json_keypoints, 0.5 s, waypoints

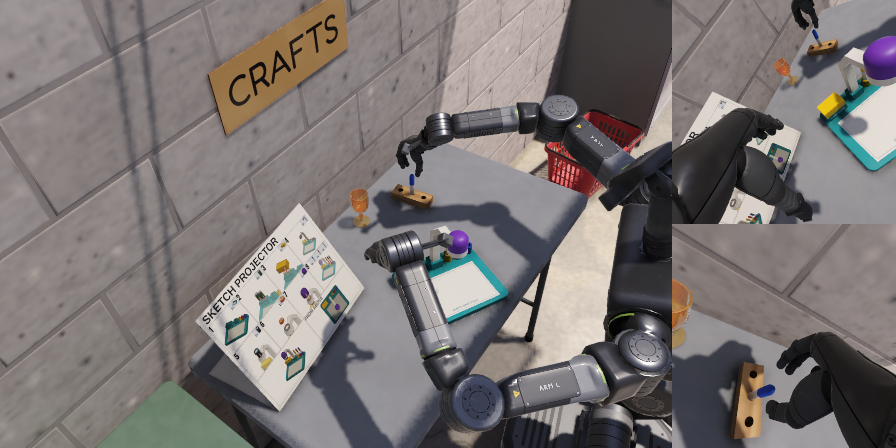R 691 -353 130, 0 0 -100, 86 -52 0, 43, tips 15 18 125, 24 75 125, 6 76 126, -10 40 66, -21 39 59. L 564 142 242, 0 0 -100, -64 77 0, 96, tips 15 12 123, 21 -106 124, 4 -106 125, -13 -107 122, -28 -104 102. Base. Camera 239 937 1277, 35 -62 -70, -91 -40 -10
{"right": {"points": [691.0, -352.9, 250.2, 663.8, -337.0, 130.2, 717.4, -369.4, 130.2], "thumb": [14.9, 17.9, 124.7], "index": [23.5, 75.5, 125.5], "middle": [6.4, 75.6, 125.7], "ring": [-9.6, 40.1, 66.2], "little": [-20.9, 39.1, 59.1]}, "left": {"points": [563.5, 142.1, 361.6, 526.4, 186.8, 241.6, 600.8, 97.7, 241.5], "thumb": [15.1, 12.0, 123.1], "index": [21.1, -105.7, 124.2], "middle": [4.0, -106.2, 125.3], "ring": [-12.5, -106.9, 121.6], "little": [-28.1, -104.4, 102.2]}, "base": [0.0, 0.0, 0.000]}

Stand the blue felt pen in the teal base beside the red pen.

{"right": {"points": [689.2, -353.9, 218.9, 669.7, -342.6, 98.9, 708.0, -365.7, 98.8], "thumb": [15.0, 27.8, 124.7], "index": [23.5, 67.0, 125.5], "middle": [6.4, 65.3, 125.8], "ring": [-10.4, 40.1, 65.7], "little": [-21.4, 39.0, 58.7]}}
